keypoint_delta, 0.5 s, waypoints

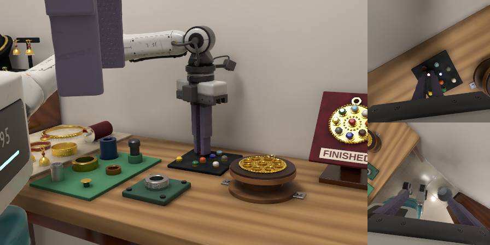R -63 28 301, 0 100 0, 5 0 -100, 128. L 35 305 955, 0 100 0, 65 0 -76, 13. Base. Camera 331, -1 24 97, 100 3 0

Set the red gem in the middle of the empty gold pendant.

R500500500 L515467473492500510508500490 B500500500
